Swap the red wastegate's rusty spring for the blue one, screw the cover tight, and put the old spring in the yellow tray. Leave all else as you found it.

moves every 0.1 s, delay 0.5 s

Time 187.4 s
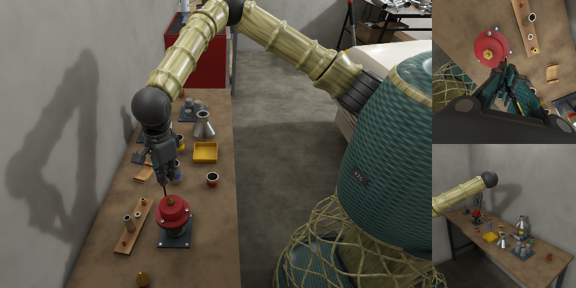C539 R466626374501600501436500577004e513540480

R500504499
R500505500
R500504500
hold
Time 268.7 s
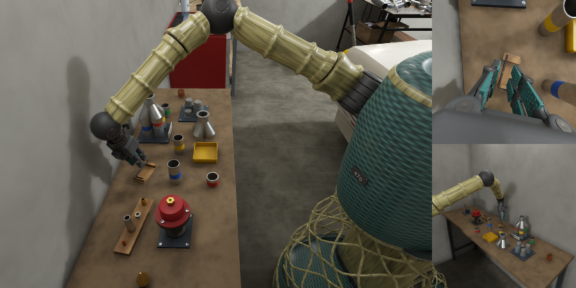C539 R427652425512593536594500467024e507539462

R505454529501497499500e520480521
R506465542501497499504e522485530
R508478551501497500500e522491535
R509488556501497500504e522495538
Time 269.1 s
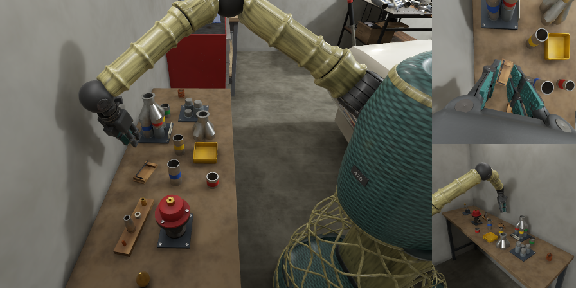C539 R427626427511592537596501470024e514527465

R509494558501497499500e521499538
R509496558502497499506e521501537
R509497557502497500500e521503537
R509497557501497500505e522504536
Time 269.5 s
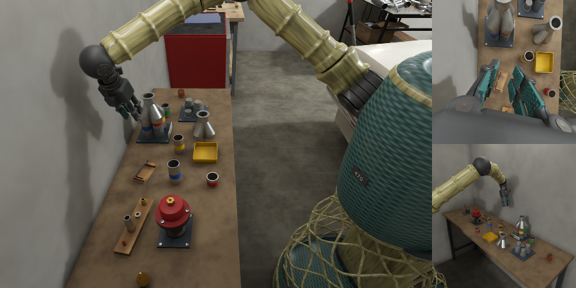C539 R429611440510592538597500474031e521521473

R509496557501497500500e523505534
R510497556502496500505e523506532
R510497557502496500500e523507532
R509496556501497500505e523509531
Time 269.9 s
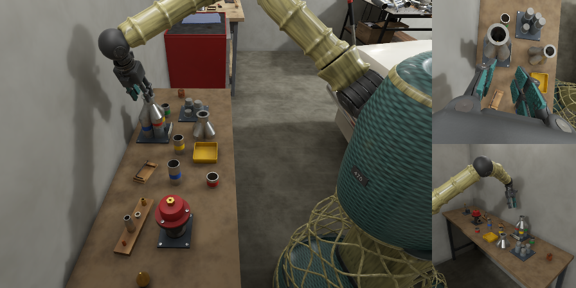C539 R434609469508591540598500479041e533521494

R509496557501497500500e522510529
R509496557502496500504e522510527
R509496557502496500500e522511526
R510496556502497500504e521513525
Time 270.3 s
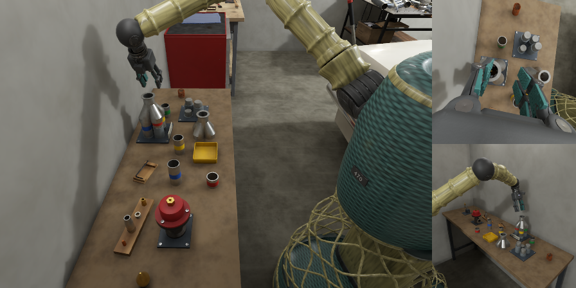C539 R438608494506591541599501485051e544523509

R510496557502497499500e521514524
R509496558502496500500e520513522
R509496557501496500500e520513520
R509496556501497500500e518515519
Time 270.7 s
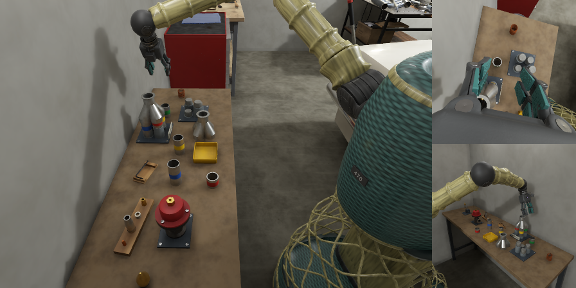C539 R442607519503591542600501490061e554528522

R509498556502497500500e516515517
R509501556502497500500e515515516
R509511552502497500500e512518515
R508524545502498500500e507522514
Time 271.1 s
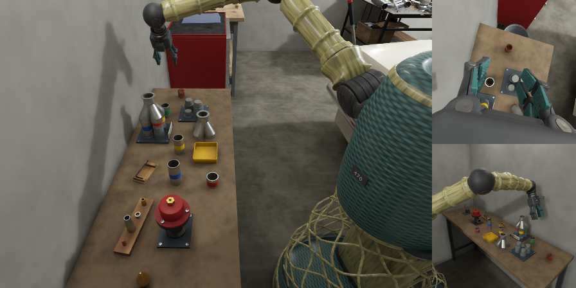C539 R446606545501590543600500496065e564535532

R505539532502498500500e504525513
R503548518502497500500e500526511
R502554506502497500500e497525508
R501555498501498501500e494525506
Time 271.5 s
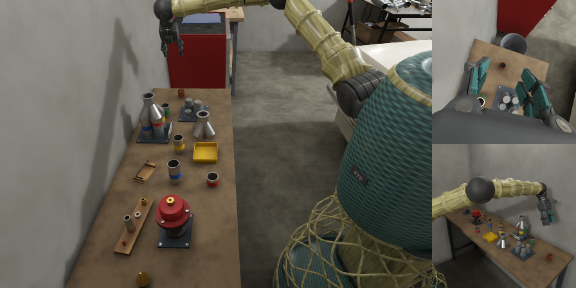C539 R450607567500590544600500500065e569540538

R501553494501498501500e491525505
R502549493501498500500e489525503
R503538493e489523502
R502524493501499501500
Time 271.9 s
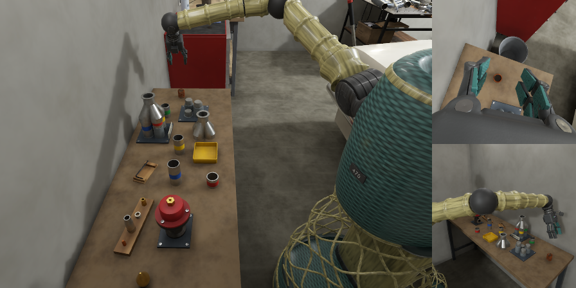C539 R452630581499589546600499504065e571552544

R502511493
R503503493
R502499493
hold
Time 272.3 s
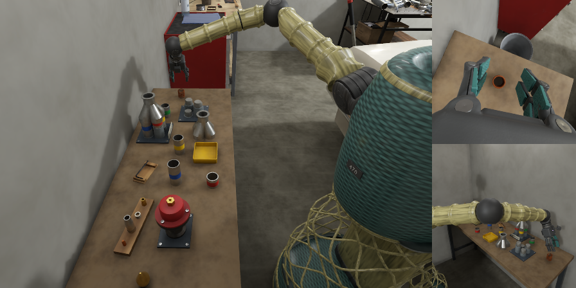C539 R451653581498589546600499506065e569558545

hold
hold
hold
hold
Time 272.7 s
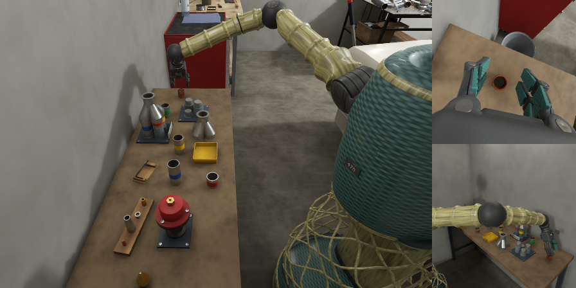C539 R452657580496588547600500507065e569558545

R501501499
R501501499
R502502498
hold
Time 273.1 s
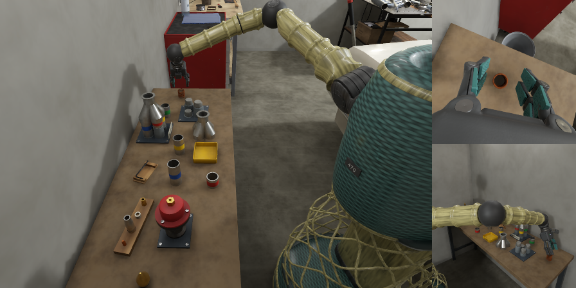C539 R452656580496588547600500507065e569558545

hold
R501501499
hold
hold
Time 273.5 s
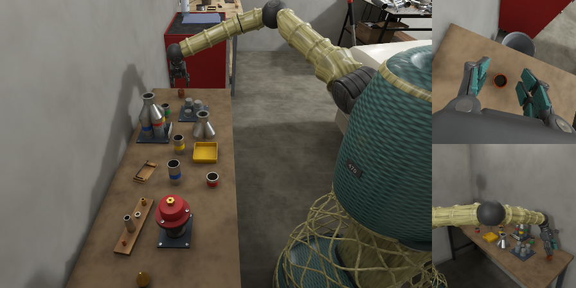C539 R452656580496588547600500507065e568559545

R501513498499500500491
R500525498499500500489
R500528498e484521498
R500521498e487520499
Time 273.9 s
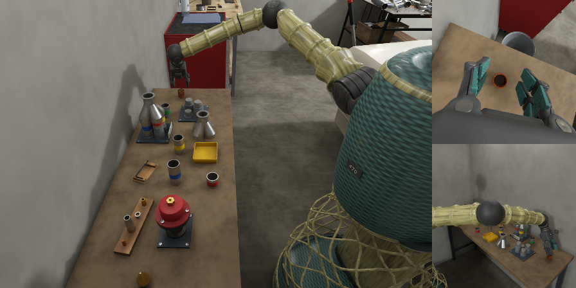C539 R452656580497588547600500507065e568559545

R502512499
hold
hold
R501499497500500500466
